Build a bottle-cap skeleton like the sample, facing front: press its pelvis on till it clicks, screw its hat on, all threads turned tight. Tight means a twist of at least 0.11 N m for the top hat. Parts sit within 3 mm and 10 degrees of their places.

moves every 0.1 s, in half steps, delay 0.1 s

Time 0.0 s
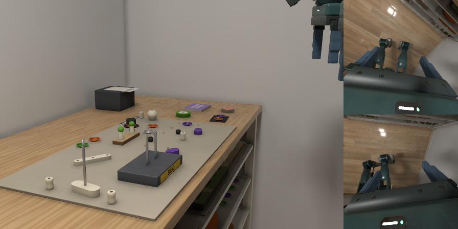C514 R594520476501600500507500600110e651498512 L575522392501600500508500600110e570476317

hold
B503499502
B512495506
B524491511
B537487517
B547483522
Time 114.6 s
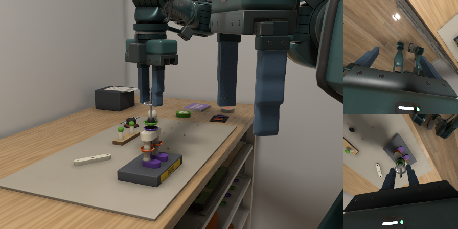C514 R490543436500600500569500428030e520495504 L519522342500600500487500599110e551485276

R500530500
R499514502
hold
hold
R500500500500498500510
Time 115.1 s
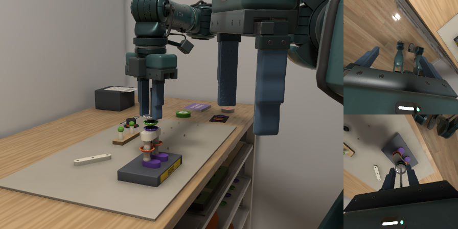C514 R490546436500600500569500428030e521497505 L519522342500600500487500599110e551485276

R500500500500498500507
hold
hold
R501496498
R501474498
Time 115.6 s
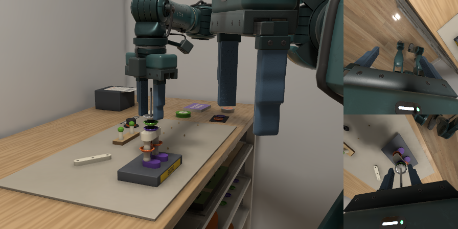C514 R490546436500600500570500428037e521497504 L519522342500600500487500599110e551485276

R500446500
R501422502
R501416511500502500491
R497434543
R494466582501504498500
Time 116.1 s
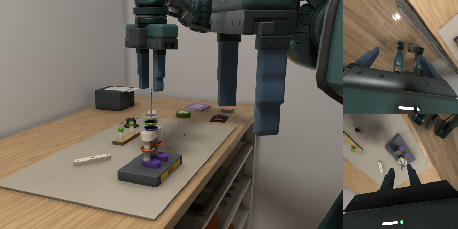C514 R490530437499600500569500428030e521492504 L519522342500600500487500599110e551485276

R493516605501506498500
R495560607500506500500e574522564
R494588603500506500500e573528556
R494596596500506500500e570528546
R493600592502506501500
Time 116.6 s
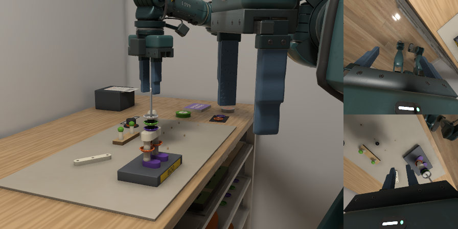C514 R488544466500600499565499424028e540497520 L519522342500600500487500599110e551485276

R494596590502506501500
R494586582
R496574570500504500500
R496556553
R498542541
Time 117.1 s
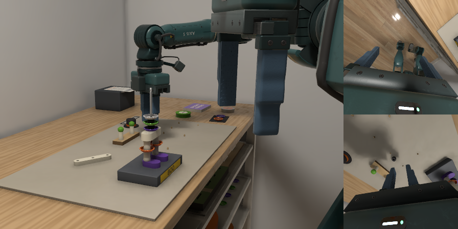C514 R487563484501600500562499422028e549501525 L519522342500600500487500599110e551485276

R499526525501502502500
R498514512
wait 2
R500500500
hold
R500502500
R500518500
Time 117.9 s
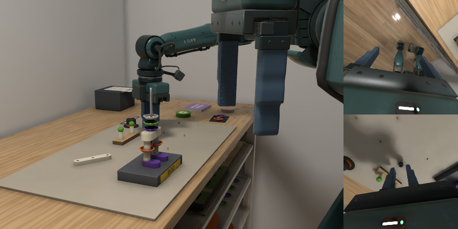C514 R486568489500600500562500421028e551501525 L519522342500600500487500599110e551485276

R500532500
R500534500
R500526500
R500512500
hold
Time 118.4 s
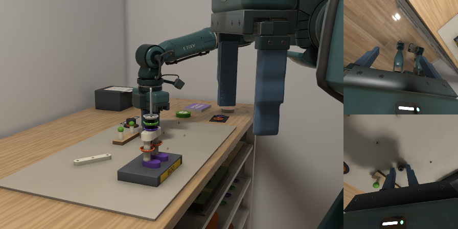C514 R486575489500600500562500421028e550503525 L519522342500600500487500599110e551485276

hold
hold
R500500500500500500481
hold
hold
hold
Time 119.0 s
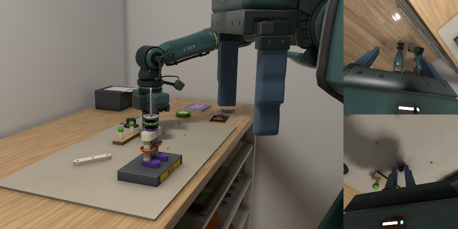C514 R487575489500600500562500421014e551503525 L519522342500600500487500599110e551485276

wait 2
R501496498500500500495
R502478494
R502452488
R502430465
R503416440
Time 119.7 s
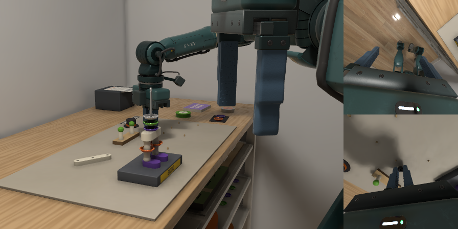C514 R487570488499600500562500421013e551502525 L519522342500600500487500599110e551485276

R505412422
R507412416499500498500e453482482
R507412416e450478472
R507410416e445474469
R507410414
